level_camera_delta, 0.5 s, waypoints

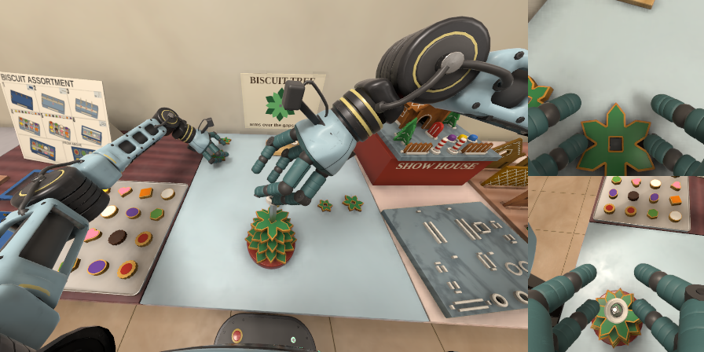R 8 214 184, -70 71 -9, -12 2 99, 31, tips 19 -24 131, 19 23 131, -19 23 131, -19 -23 131. L -158 443 535, 66 72 21, 30 0 -95, 53, tips 19 35 118, 19 -35 119, -19 -32 116, -19 32 116. Base. Head 3 47. Camera 459, 0 73 68, 100 0 0

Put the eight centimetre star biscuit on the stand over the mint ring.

R501521503477500504505t500498500i500503500m500502500r500497500 L498489500500500500508t500505503i500496503m500493506r500508507 B500500500 E501500
